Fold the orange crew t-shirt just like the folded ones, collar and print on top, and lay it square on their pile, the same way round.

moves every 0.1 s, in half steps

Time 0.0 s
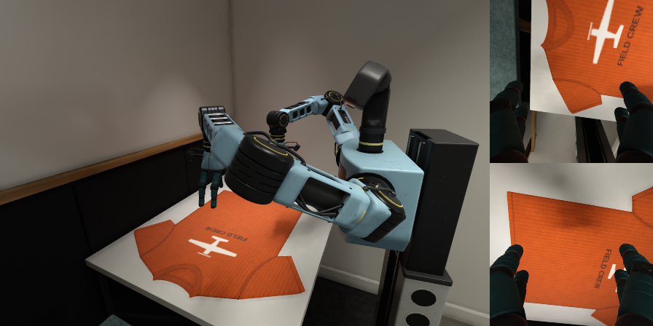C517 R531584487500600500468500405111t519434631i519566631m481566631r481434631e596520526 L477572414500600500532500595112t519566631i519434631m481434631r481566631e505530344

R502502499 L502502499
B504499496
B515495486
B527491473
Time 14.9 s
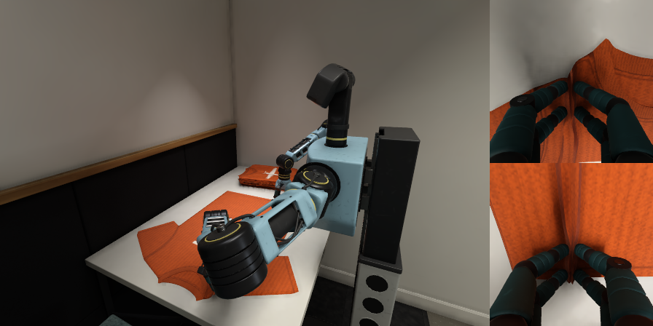C517 R546643533499600500412499547004t519490632i519511633m481510632r481488632e610552552 L476643400500600500412500547005t518510632i519489633m481488632r481511632e492563330

Rr500505499 L500506500m500507499r500493499
Rt500517492i500476487m500477487r500522488 Lt500490496i500515493m500514494r500487494
Rt500528483i500461472m500462472r500537473 Lt500478489i500533481m500531481r500470481
Rt500534476i500453459m500454459r500545460 Lt500469479i500545464m500542464r500458464
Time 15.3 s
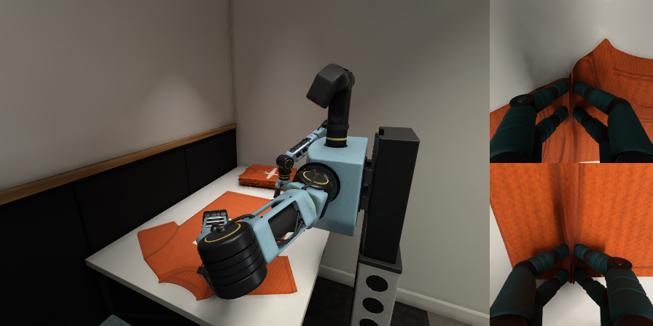C517 R546643533499600500412499547001t518492631i519509632m481509632r481491631e610552552 L476643400500600500412500547003t518509631i519490632m481490632r481508631e492563330

Rr500544461 Lt500468477i500546460m500544461r500457461
hold
hold
Lt501469478
R502508501 L502508499
hold
L500506500
R502506501 L500506500
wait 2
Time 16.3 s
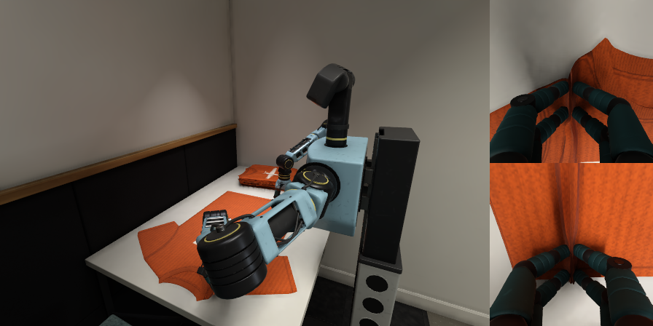C517 R546643533499600500412499547001t518492631i519509632m481509632r481491631e610552552 L476643400500600500412500547002t518508630i519491631m481491631r481508631e492563330

hold
R501508498
hold
hold
R502506501
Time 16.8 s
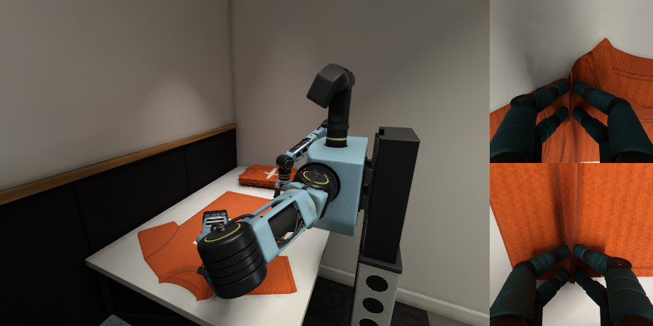C517 R546643533499600500412499547001t518492631i519509632m481509632r481491631e610551552 L476643400500600500412500547002t518508630i519491631m481491631r481508631e492563330

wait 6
R502508499
hold
hold
R500504500 L500504500
R498498501 L498498501
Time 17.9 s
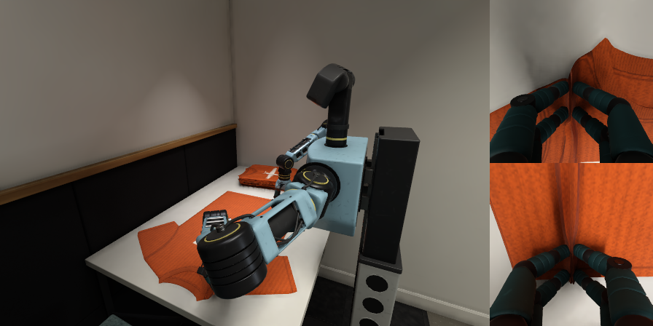C517 R546643533499600500412499547001t518492631i519509632m481509632r481491631e610552552 L476643400500600500412500547002t518508630i519491631m481491631r481508631e492563330

R494488505 L493488502
R489478507 L488478505
R485466508499500498500 L483466507
R482458511 L481458509
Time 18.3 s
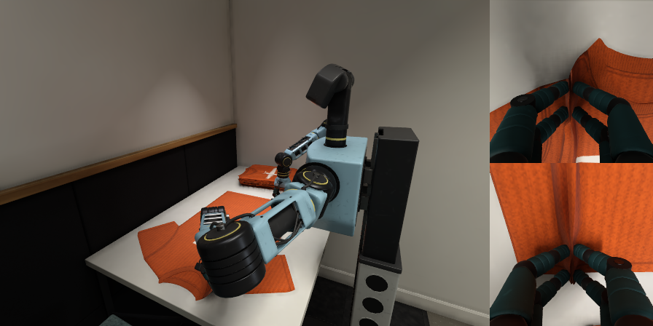C517 R545641534499600500412499547001t518492631i519509632m481509632r481491631e610551552 L475641400500600500412500547002t518508630i519491631m481491631r481508631e492562330

R477452514 L474450511
R471448519 L469446514
R467444519 L466444517
R465442521 L463442518
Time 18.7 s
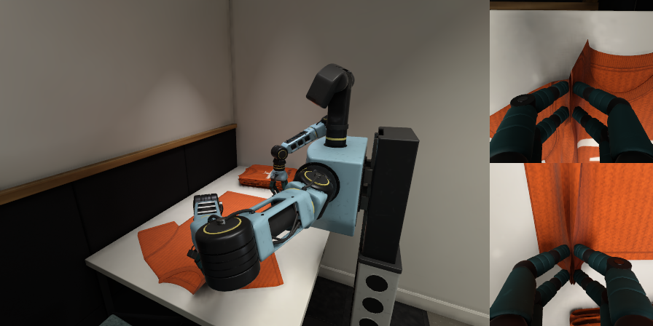C517 R540631537500600500412501547001t518492631i519509632m481509632r481491631e608546552 L469631403500600500412500547002t518508630i519491631m481491631r481508631e491560332

R462440522 L463442520
R462440522 L461440520
R460442521 L461440520
R460442523 L458440521
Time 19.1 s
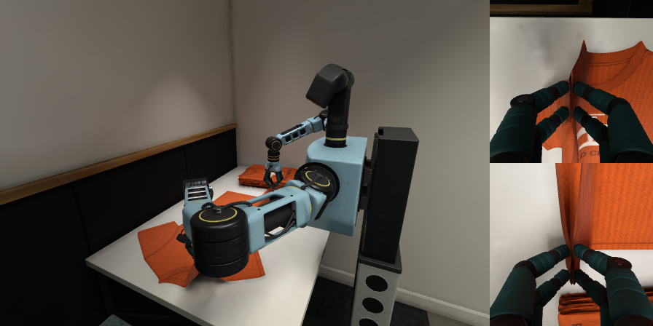C517 R534621540501600499412501547001t518492631i519509632m481509632r481491631e604540551 L463622406500600500412500547002t518508630i519491631m481491631r481508631e487557335

R460444523 L458442521
R458444523 L456444522
R455446524 L455444524
R453446525 L453446524
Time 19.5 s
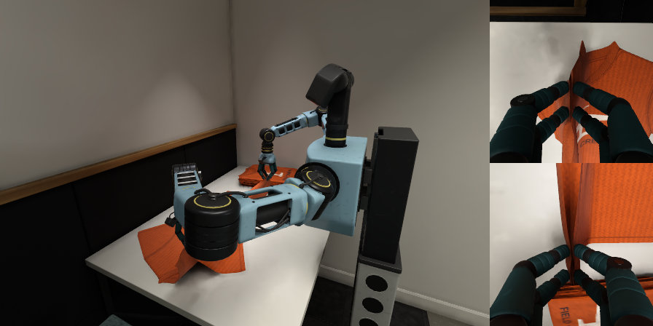C517 R525610545501600499412501547001t518492631i519509632m481509632r481491631e598535550 L455610411500600500412500547002t518508630i519491631m481491631r481508631e484553340

R453446525 L453446525
R453446525 L451446525
R450448527 L450446527
R448450526 L450448527
